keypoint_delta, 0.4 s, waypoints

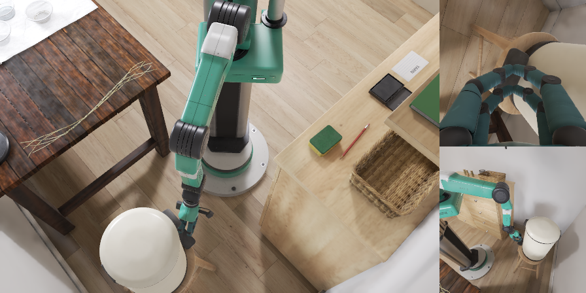R -129 1553 397, -15 87 -47, -26 -50 -83, 0, tips 18 -5 147, 18 6 146, -18 6 146, -18 -6 146. Camera 2080, 0 90 44, 100 0 0

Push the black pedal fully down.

R499534491500499498500499498t500502498i500496498m500496498r500504498
